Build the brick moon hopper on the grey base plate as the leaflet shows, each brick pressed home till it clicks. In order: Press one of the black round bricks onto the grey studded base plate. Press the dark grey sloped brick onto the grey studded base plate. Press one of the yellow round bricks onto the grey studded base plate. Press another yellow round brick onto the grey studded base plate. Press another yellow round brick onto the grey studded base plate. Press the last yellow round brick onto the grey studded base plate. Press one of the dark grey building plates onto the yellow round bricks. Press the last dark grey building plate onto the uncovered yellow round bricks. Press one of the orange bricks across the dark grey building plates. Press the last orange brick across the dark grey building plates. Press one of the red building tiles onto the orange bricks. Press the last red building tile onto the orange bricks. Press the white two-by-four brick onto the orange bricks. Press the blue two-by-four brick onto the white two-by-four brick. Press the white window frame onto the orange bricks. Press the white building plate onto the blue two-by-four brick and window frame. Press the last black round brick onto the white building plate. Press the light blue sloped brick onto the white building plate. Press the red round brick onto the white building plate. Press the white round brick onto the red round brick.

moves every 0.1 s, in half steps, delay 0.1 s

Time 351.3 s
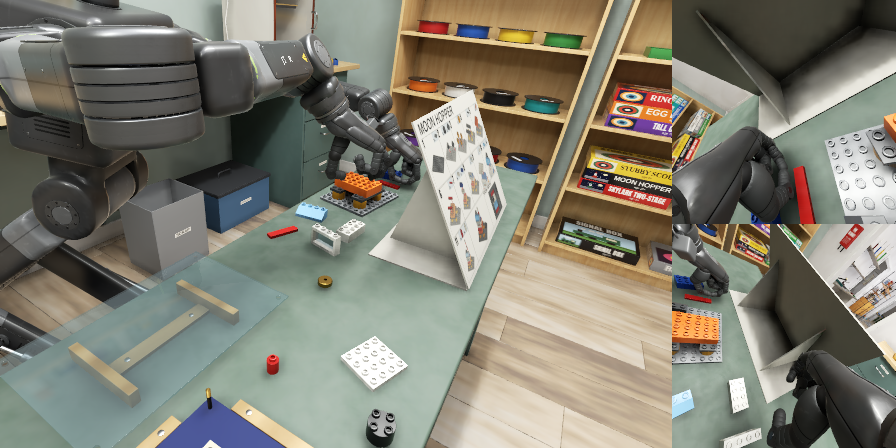C529 R515570413501600499598499518024t517519606i516574608m506543574r490540566l478539559e457520333 L553602493500600500406500533000t518460606i519450607m507456565r490458558l478459552e463548543

L496470497t500511501i498484501m500502506r500502506l500501504
L496488497t500511501m499500507r500501504l500501503
Lt500508500i499493500r499499504
Lr500500502l500500502
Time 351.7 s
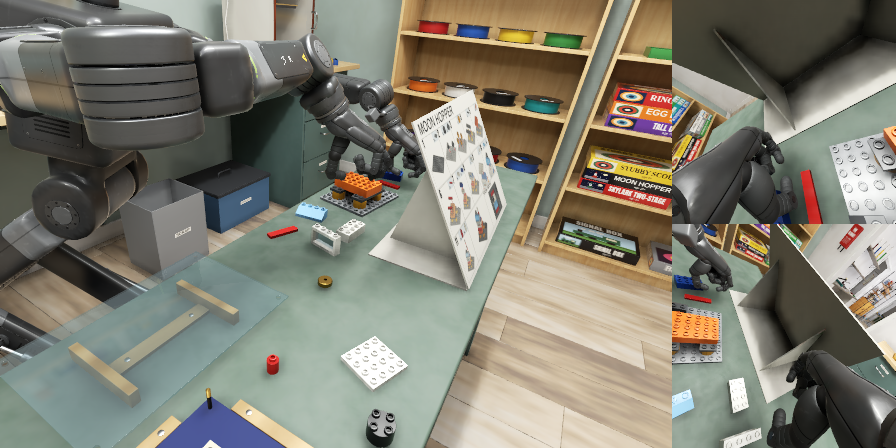C529 R515570413501600499598499518024t517519606i516574608m506543574r490540566l478539559e457520333 L553597493500600500406500533011t517471607i517434608m506457572r490459563l478460556e463546544

Lr500500502
L496496497m500500501
L496490497r500501501l501500501
L496474497500496500500r500501501
L496458497500486500500
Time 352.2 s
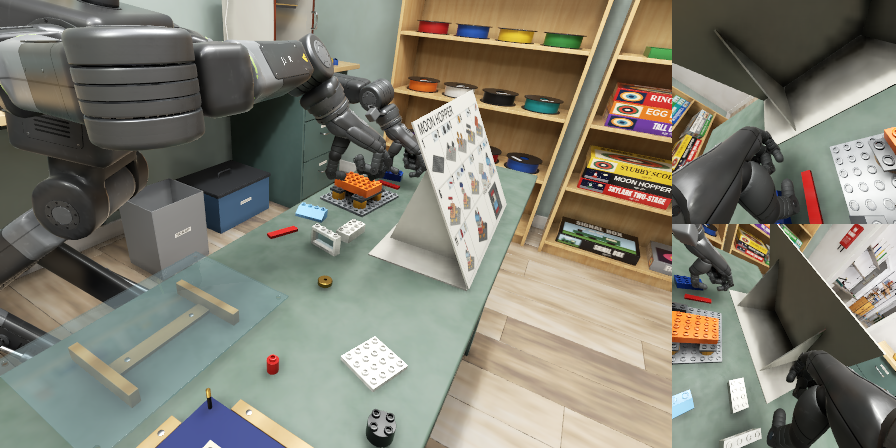C529 R515570413501600499598500518024t517519606i516574608m506543574r490540566l478539559e457520333 L553597493500600500406500533014t518474606i517433608m506456574r490459565l478460558e463546544

L496450497500472500500l500501501e509476494
L496460497502456500500e513478488
L495476497502444500500e516486481
L495492497502436500500
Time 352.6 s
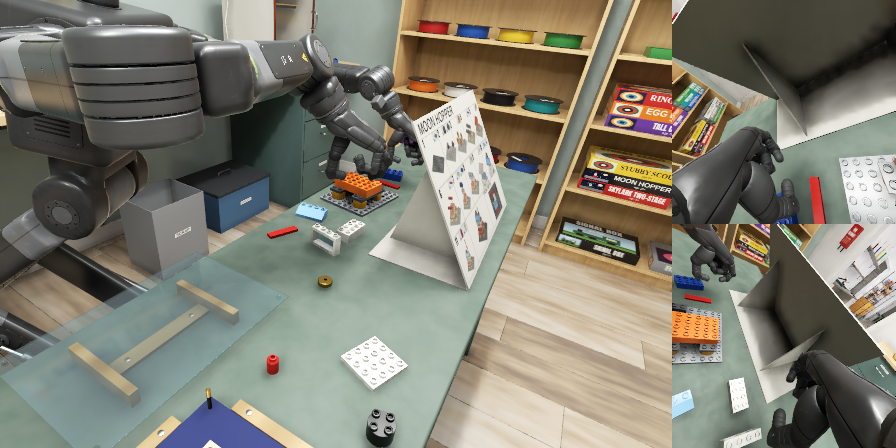C529 R515570413501600499598499518024t517519606i516574608m506543574r490540566l478539559e457520333 L553588493500600499401500516014t518474606i517433608m506456574r490460566l478461559e464541544

L495496497500434500500
L495502497500432500500
L496502497500432500500
L496502497502432500500
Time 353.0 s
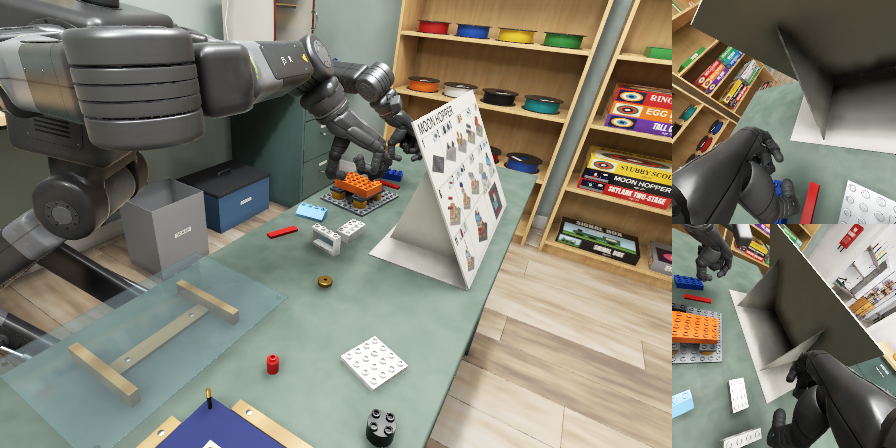C529 R515570413501600499598500518024t517519606i516574608m506543574r490540566l478539559e458520333 L552587493500600499404500471014t518474606i517433608m506456574r490460566l478461559e468541538

L495500497502434500500e528498442
L495500497502436500500
L494500499500446500500
L496502497500458500500
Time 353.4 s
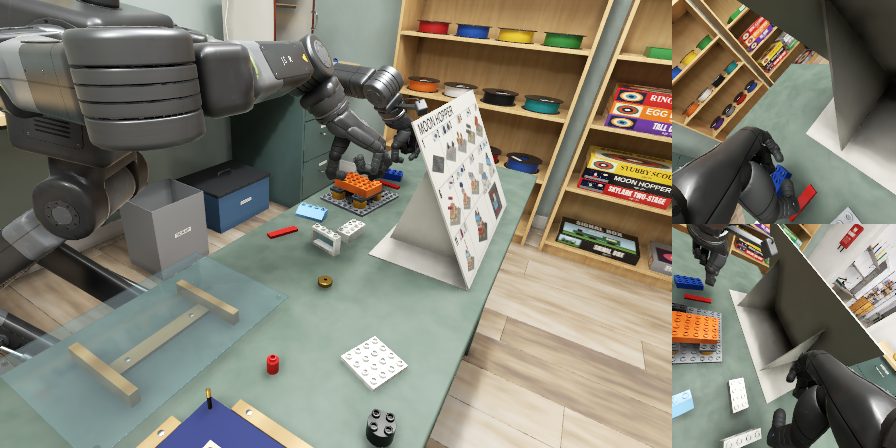C529 R515570413501600499598500518024t517519606i516574608m506543574r490540566l478539559e458520333 L552587493500600500427500431014t518474606i517433608m506456574r490460566l478461559e473541528

L496508499500474500500
L496516497502488500500
L496520499
L496518499500500500500
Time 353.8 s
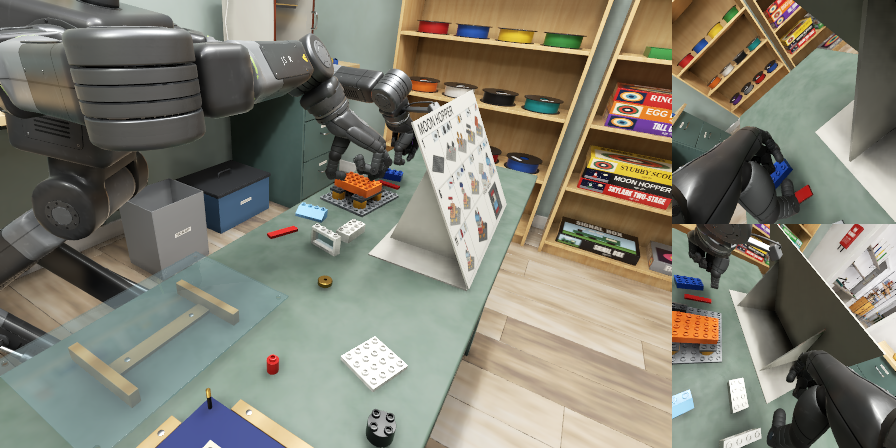C529 R515570413501600499598499518024t517519606i516574608m506543574r490540566l478539559e458520333 L552589492500600500443500418014t518474606i517433608m506456574r490460566l478461559e475542522

L496512499
hold
hold
hold
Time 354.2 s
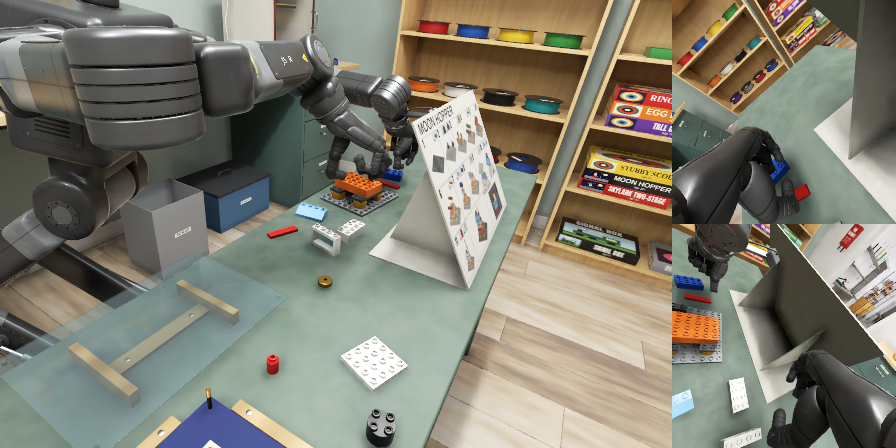C529 R515570413501600499598500518024t517519606i516574608m506543574r490540566l478539559e458520333 L552591493500600500443500418014t518474606i517433608m506456574r490460566l478461559e475543522

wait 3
L498492498t500495500i500505500
L496482497500502500500
L495464497500510500500i501505500
L492454498500520500500t500498500i501505500
L490454500500536500500t500498500i501505500e489476537
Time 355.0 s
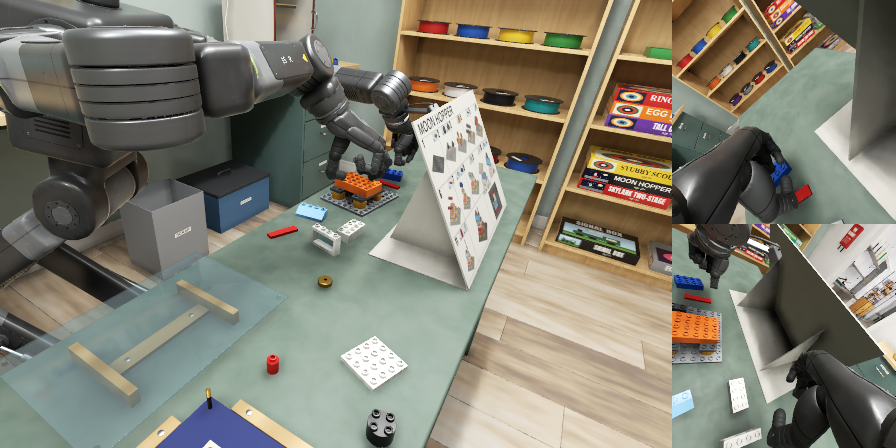C529 R515570413501600499598500518024t517519606i516574608m506543574r490540566l478539559e458520333 L552588492500600500441500419008t518470606i518437608m506456574r490460566l478461559e475541523

L486468499500550500500t500498500i500505500e482482551
L484484499500562500500t500497500i500505500
L482496498500566500500t500497500i500505500
L484498499500568500500t500497500i501506500
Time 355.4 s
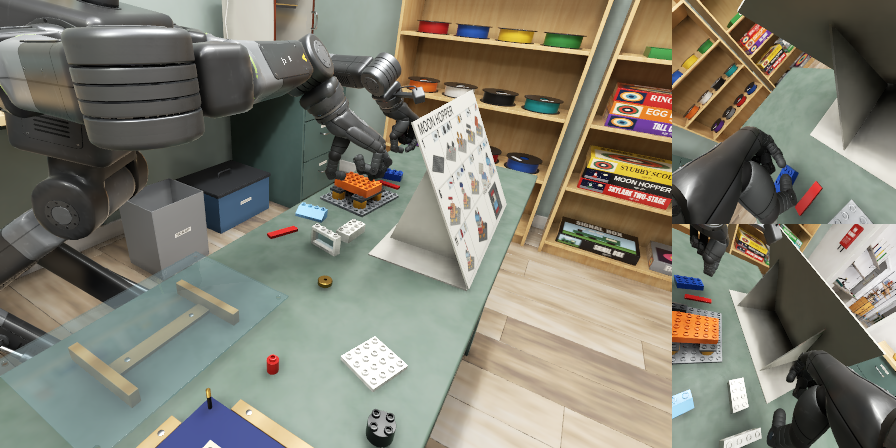C529 R515570413501600499598500518024t517519606i516574608m506543574r490540566l478539559e458520333 L550581493500600500419500442002t518467607i518443608m506456574r490460566l478461559e471538533

L482500498500568500500t500497500i501505499
L482500498498568500500t500497500
L482500498498566500500t500497500e469502543
L484500499500564500500t500496500e475500534
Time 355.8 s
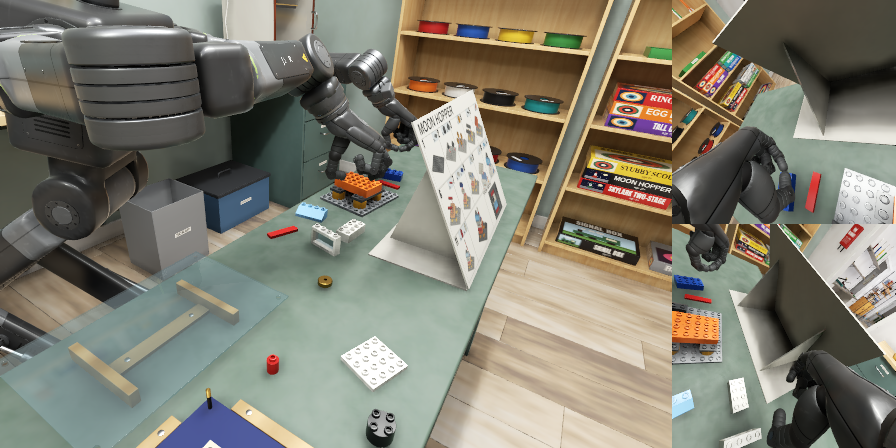C529 R515570413501600499598500518024t517519606i516574608m506543574r490540566l478539559e458520333 L547581493500600500401500486000t518463607i519449608m506456574r490460566l478461559e464539544

L486502499500560500500t500495500e479502524
L488514500500548500500t500497500
L490528498498532500500t500498498i500503498m500500499r500500499l501500499
L492550498500518500500m500500497r500500497l501500498
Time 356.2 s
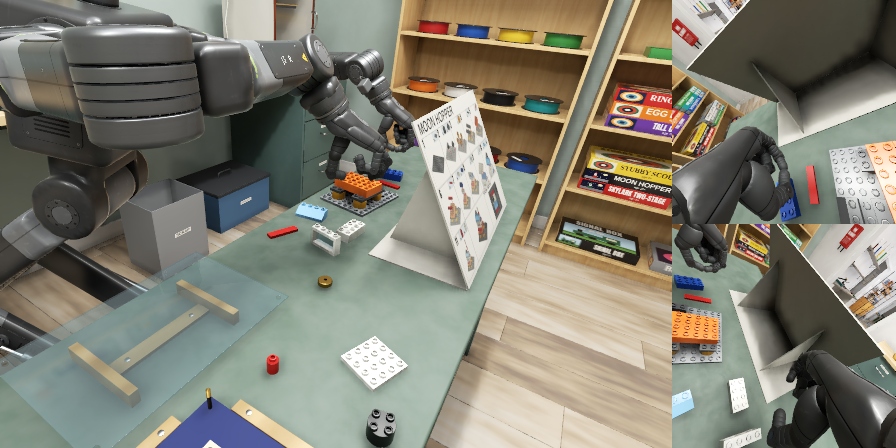C529 R515570413501600499598499518024t517519606i516574608m506543574r490540566l478539559e457520333 L545581493500600500403500526000t517460607i519448608m506456574r490460566l478461559e460539550

L496558497l501500497
L496550497m500500497r500500497
L496530497m500500497r500499498l500499498
L496514497r500499498
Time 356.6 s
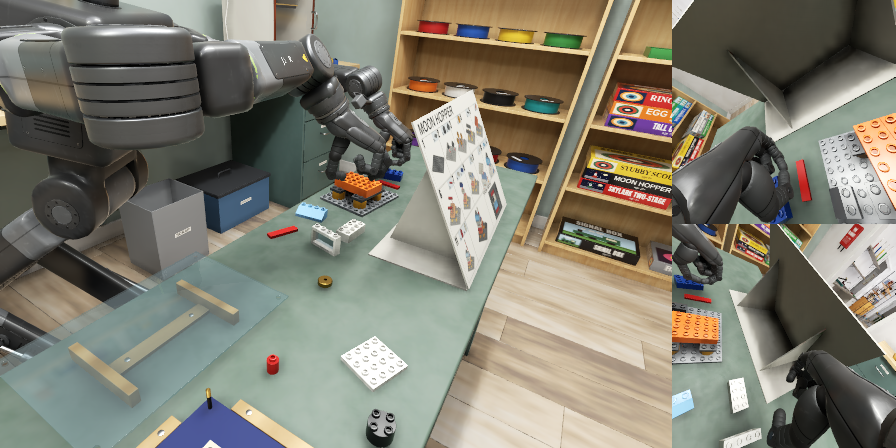C529 R515570413501600499598500518024t517519606i516574608m506543574r490540566l478539559e457520333 L544591493500600500406500534000t517461606i519449607m506456571r490460563l479461557e459543550

L496504497m500500498
hold
hold
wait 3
L496514499
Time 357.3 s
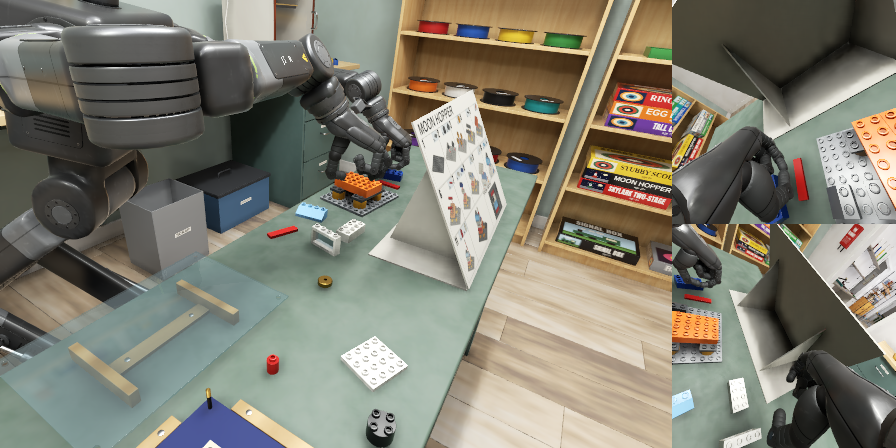C529 R515570413501600499598500518024t517519606i516574608m506543574r490540566l478539559e457520333 L544593493500600500406500533000t517461606i519449607m506456568r490459561l479460555e458544550

L496528499
L494542499
L496542497i501501499
L496538497
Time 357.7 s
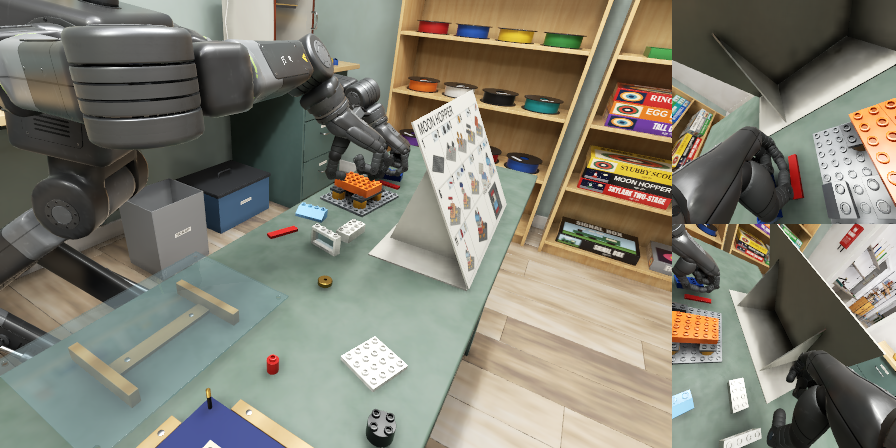C529 R515570413501600499598500518024t517519606i516574608m506543574r490540566l478539559e457520333 L544599493500600500406500533000t517461606i519449607m506456568r490459561l479460555e458546550

L496530497
L496522499i500502499
L496518499
L500512498
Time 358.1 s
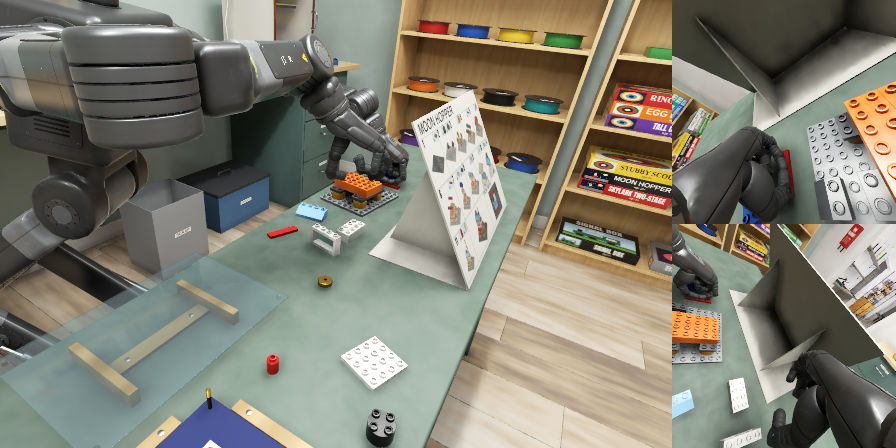C529 R515570413501600499598499518024t517519606i516574608m506543574r490540566l478539559e457520333 L544604493500600500406500533000t517460606i520449607m506456568r490459561l479460555e458549549

L507512497t501497498i500503499m500500499r500499499l500500499e511500488
L520510494m500500498r500499498l500499498
L530510492t501495499m500500497r500499497
L537510489m500499498l500499498
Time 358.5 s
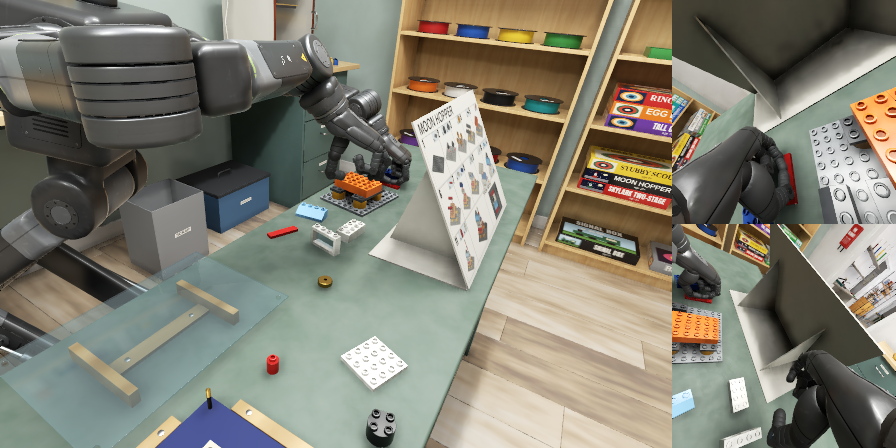C529 R515570413501600499598499518024t517519606i516574608m506543574r490540566l478539559e458520333 L547604492501600500406501533000t517461605i520450606m506456567r490458560l479459554e459548548

L535510489
L526510491m500500499r499499499
L513510494m500500499
hold
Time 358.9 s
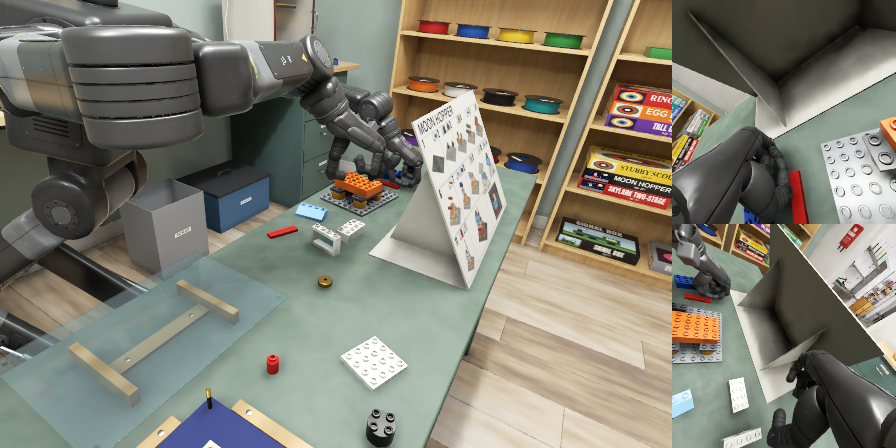C529 R515570413501600499598500518024t517519606i516574608m506543574r490540566l478539559e458520333 L554605491500600500406500533000t517460605i519450607m506456565r490458558l478459552e464549542

L498500498i501503499
L496488497
L496476497
L496462497t500501499i499499499m500500502r500501501l501501501
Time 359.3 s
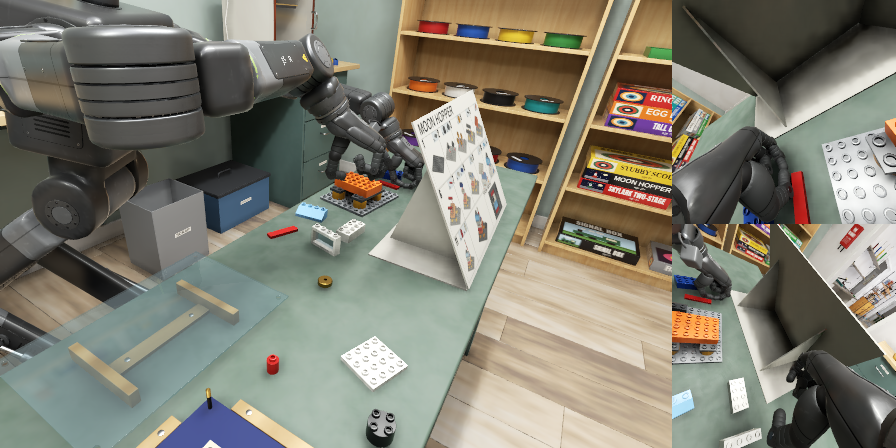C529 R515570413501600499598500518024t517519606i516574608m506543574r490540566l478539559e458520333 L554604491500600500406500533000t518460606i520449607m506455564r490457558l478458552e464549541

L496458497t500508500i499490500m500500506r500500503l500500503
L496470497t500512501i498484501m500500506r500501505l500501504
Lt500512502i498486501m500500503r500501503l500501503
L496500497m500501505r500500502l500501502
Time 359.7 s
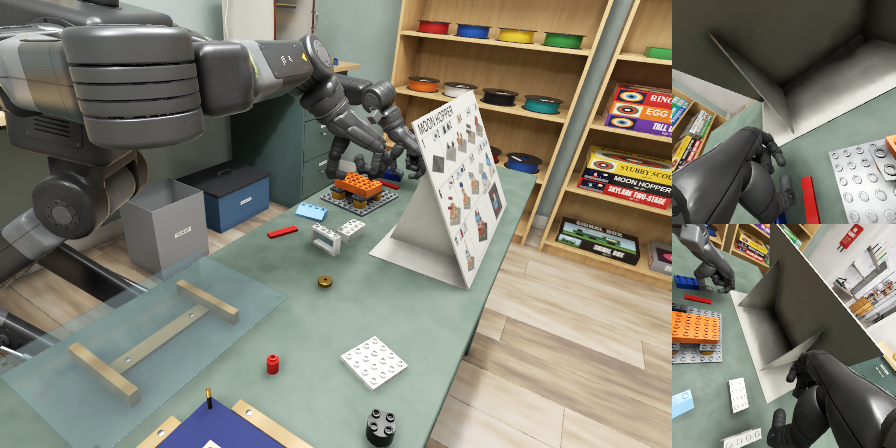C529 R515570413501600499598499518024t517519606i516574608m506543574r490540566l478539559e457520333 L554598491500600500406500533007t517469607i518437608m506456570r490458562l478459556e464546542

Lt500503500r500500502l500500502
L496500497t500501499
L496496497r500500502
L496490497l501500501
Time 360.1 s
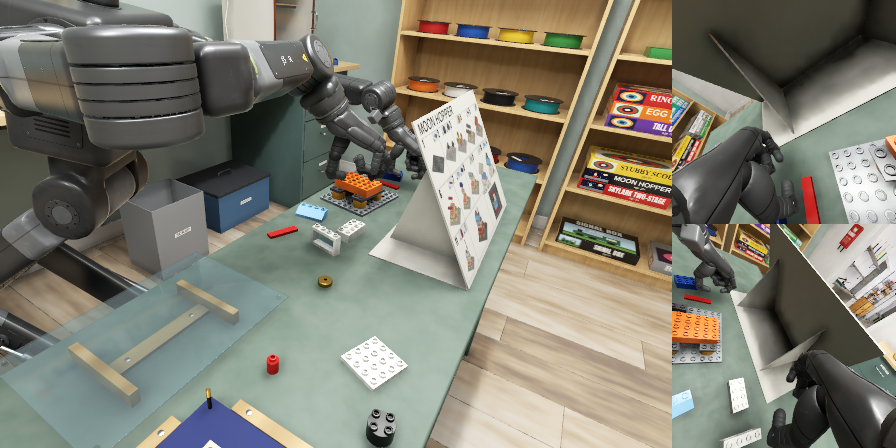C529 R515570413501600499598500518024t517519606i516574608m506543574r490540566l478539559e457520333 L554598491500600500406500533014t517474607i517433608m506457574r490459564l478460558e464546542

L496474497500494500500r500501501
L496456499500486500500r500501501l501501501
L496450497500472500500
L495460497500456500500e513480488
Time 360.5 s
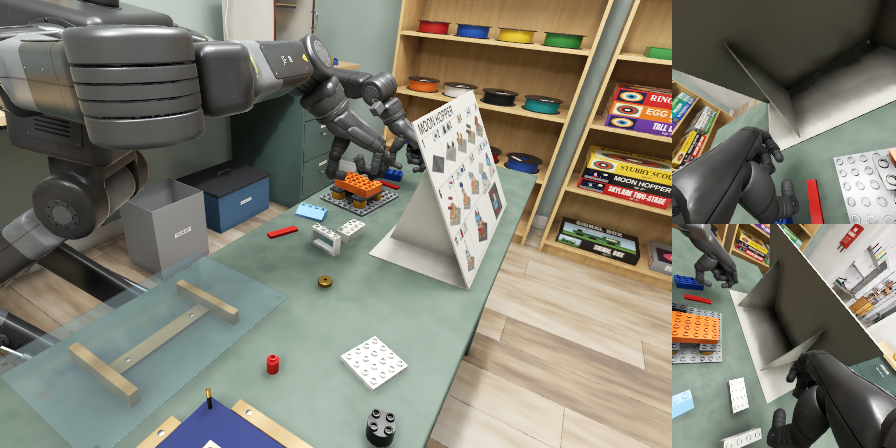C529 R515570413501600499598500518024t517519606i516574608m506543574r490540566l478539559e457520333 L554591491500600500404500527014t517474606i517433608m506457574r490459565l479460559e465544542

L495478497500444500500r500500501e516484481
L495492497502438500500
L495498497502434500500
L495500497500432500500
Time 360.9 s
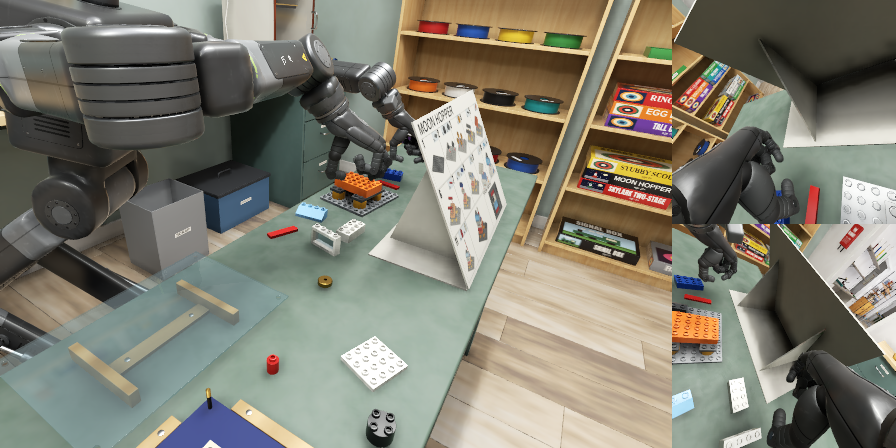C529 R515570413501600499598499518024t517519606i516574608m506543574r490540566l478539559e457520333 L554587491500600500401500488014t517474606i517433608m506457574r490460566l479461559e467540540

L496500497500432500500
L496500497500432500500
L495502497502434500500
L494502499502436500500e524498440
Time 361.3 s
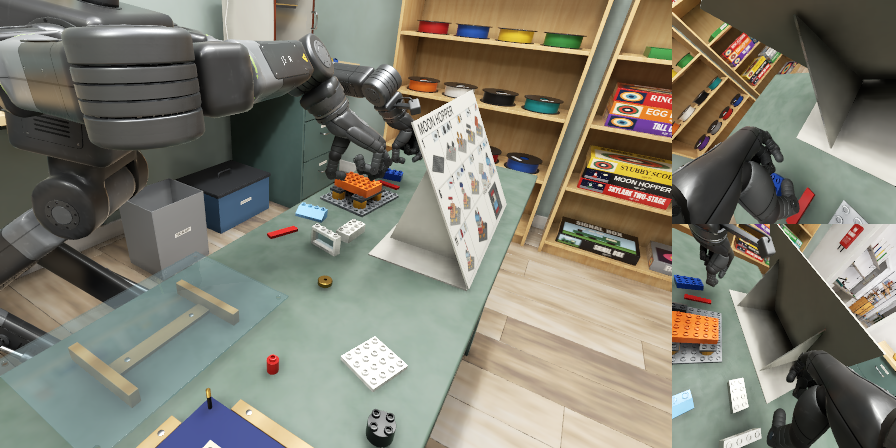C529 R515570413501600499598500518024t517519606i516574608m506543574r490540566l478539559e457520333 L554587491500600499417500444014t517474606i517433608m506457574r490460566l479461559e471541531

L495502497502446500500
L496500497500458500500
L496508497500474500500
L496516499
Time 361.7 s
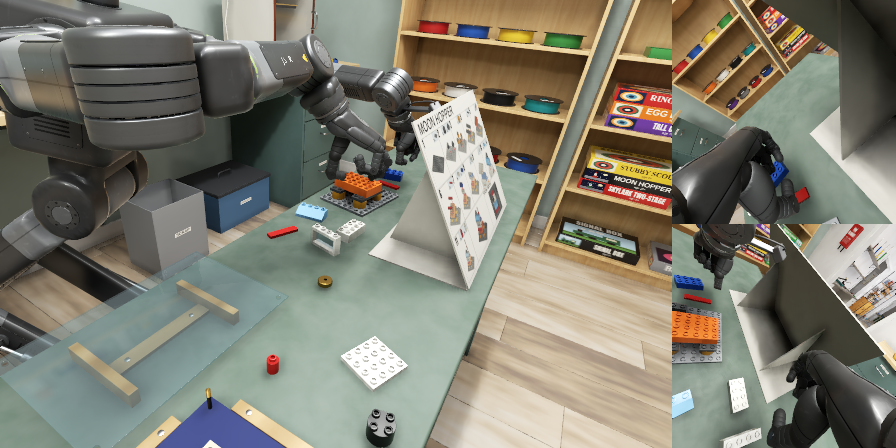C529 R515570413501600499598500518024t517519606i516574608m506543574r490540566l478539559e458520333 L553587490500600500441500419014t517474606i517433608m506457574r490460566l479461559e475540521

L496522499
L498516500
L496510497500500500500
L496504497
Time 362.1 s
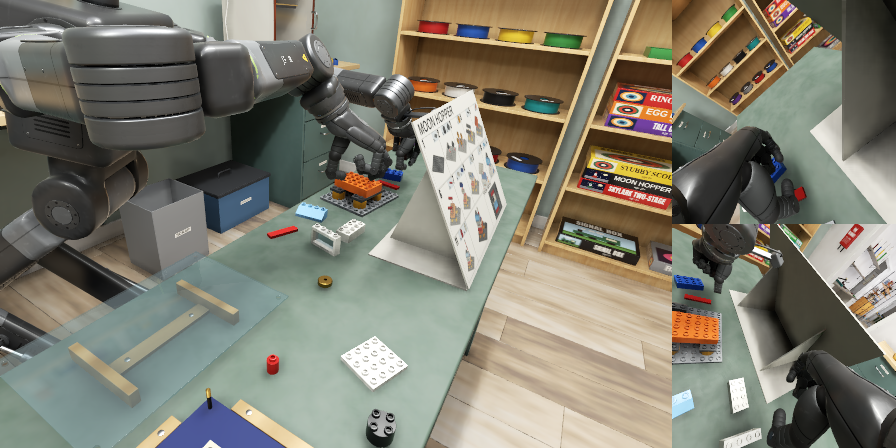C529 R515570413501600499598500518024t517519606i516574608m506543574r490540566l478539559e458520333 L553591491500600500443500418014t517474606i517433608m506457574r490460566l479461559e476542519

hold
hold
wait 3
L496494499t500495500i501505500
L496482499500502500500
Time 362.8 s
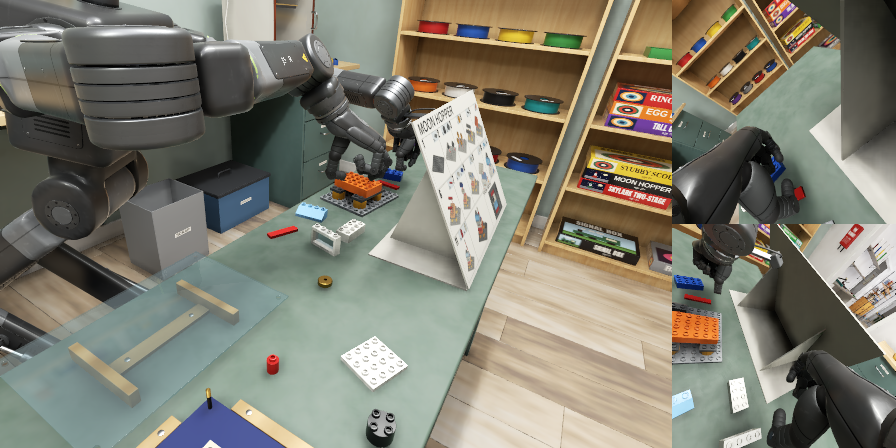C529 R515570413501600499598500518024t517519606i516574608m506543574r490540566l478539559e458520333 L553591491500600500443500418014t517474606i517433608m506457574r490460566l479461559e476542519

L494464499500510500500i500505500
L490450498500520500500t500498500i500505500
L488454500500538500500i500505500e490478543
L484470501500554500500t500498500i501505500
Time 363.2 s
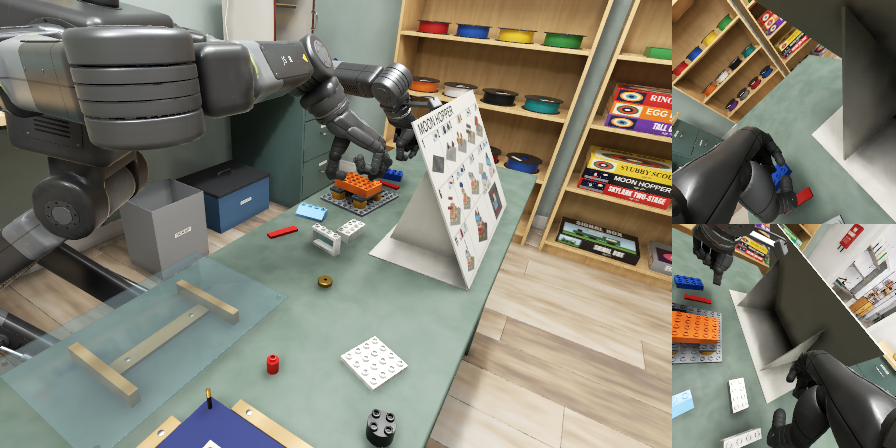C529 R515570413501600499598500518024t517519606i516574608m506543574r490540566l478539559e458520333 L552583491500600500435500424005t517469607i518439608m506457574r490460566l479461559e475540522

L481488502500564500500t500497500i501506500
L481494502500566500500t500496500i501506500
L479500502500568500500t500496500i500505500
L479500502500568500500i500504499e464502558
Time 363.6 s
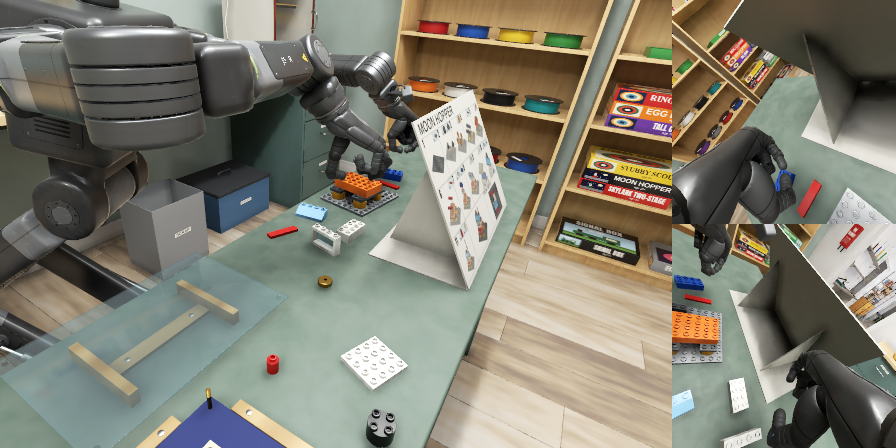C529 R515570413501600499598500518024t517519606i516574608m506543574r490540566l478539559e458520333 L549581491500600500409500458000t517465607i519446608m506457574r490460566l479461559e470538535

L479500502498570500500t500497499
L482500500498568500500t500497499
L482502500500566500500t500496500
L482502500500562500500t500496500
